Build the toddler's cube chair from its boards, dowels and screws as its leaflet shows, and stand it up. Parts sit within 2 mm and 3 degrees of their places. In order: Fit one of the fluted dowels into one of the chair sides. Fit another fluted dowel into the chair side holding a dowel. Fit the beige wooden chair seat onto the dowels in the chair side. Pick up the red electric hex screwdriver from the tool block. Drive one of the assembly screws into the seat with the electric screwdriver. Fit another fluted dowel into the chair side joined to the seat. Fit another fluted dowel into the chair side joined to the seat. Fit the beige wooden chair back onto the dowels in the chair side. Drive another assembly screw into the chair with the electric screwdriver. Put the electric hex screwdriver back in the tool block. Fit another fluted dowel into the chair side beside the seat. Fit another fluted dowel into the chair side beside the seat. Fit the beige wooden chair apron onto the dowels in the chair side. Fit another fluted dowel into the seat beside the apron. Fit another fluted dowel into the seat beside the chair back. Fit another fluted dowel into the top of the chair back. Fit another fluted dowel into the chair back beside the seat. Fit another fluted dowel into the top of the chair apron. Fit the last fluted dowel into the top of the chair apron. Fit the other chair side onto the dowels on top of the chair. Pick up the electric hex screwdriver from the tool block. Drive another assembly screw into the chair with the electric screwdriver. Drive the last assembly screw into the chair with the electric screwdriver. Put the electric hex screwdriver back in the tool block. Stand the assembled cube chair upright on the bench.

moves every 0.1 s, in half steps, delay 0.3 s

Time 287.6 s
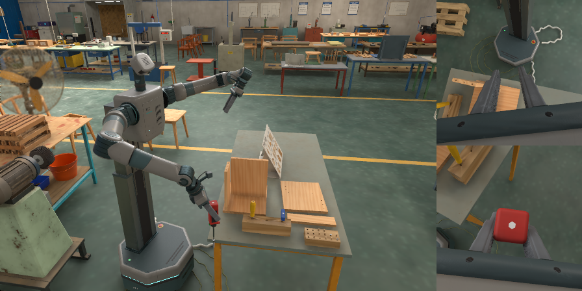C526 R497729527548587512525499403042e386639527 L507670711448584486481504598036e505639794

R494438632500462500500 L397416456523476577500
R495438631500464500500 L407414458526480576500
R494438630500464500500 L420410463528484576500
R495438628502464501500 L432408467532488577500
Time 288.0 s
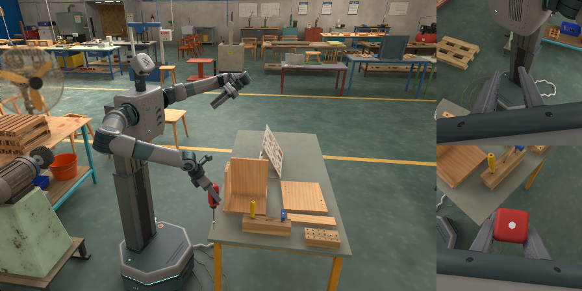C526 R497719549544587522545500411042e385634528 L487657701420557482467483593036e507639790

R495438628502464501500 L443408471535492577500
R495438628500464500500e545466521 L455410474535494577500
R494436630500464500500e552466525 L467412476536500575500
R492438629500464500500e553464528 L480416478536504575500
